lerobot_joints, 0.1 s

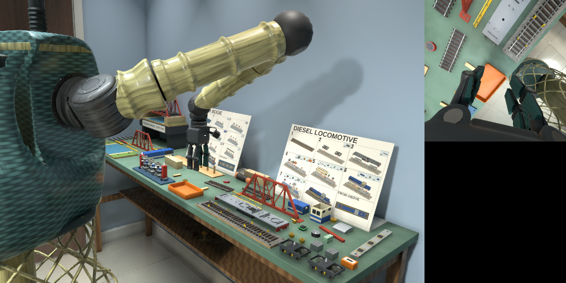R joints 123 43 45 129 96 59 -17, 561 -165 143, 1 1 -100, -100 -3 -1, 54. Torso joints 672. Base. Camera -486 -906 529, 82 53 -22, 55 -84 3
{"j1.pos": 122.9, "j2.pos": 43.4, "j3.pos": 45.1, "j4.pos": 129.5, "j5.pos": 96.2, "j6.pos": 59.1, "j7.pos": -16.6, "grip.pos": 48, "t1.pos": 672.3, "forward.pos": 0.0, "left.pos": 0.0, "turn_left.pos": 0.0}

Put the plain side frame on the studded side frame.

{"j1.pos": 125.5, "j2.pos": 51.5, "j3.pos": 41.6, "j4.pos": 131.8, "j5.pos": 94.1, "j6.pos": 61.9, "j7.pos": -28.4, "grip.pos": 48, "t1.pos": 672.8, "forward.pos": 0.0, "left.pos": 0.0, "turn_left.pos": 0.0}
